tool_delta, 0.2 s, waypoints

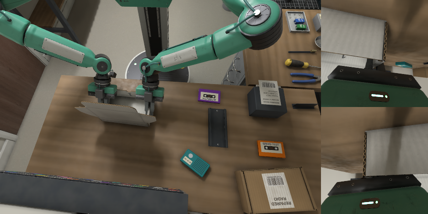R -295 726 299, -15 74 -66, 99 9 -12, 12. L -86 715 271, -10 73 -67, 99 0 -14, 9. Base. Camera 752, -5 92 39, 100 5 0

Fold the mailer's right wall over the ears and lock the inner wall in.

R512494516506499499516 L502501502499501501519 B500500500
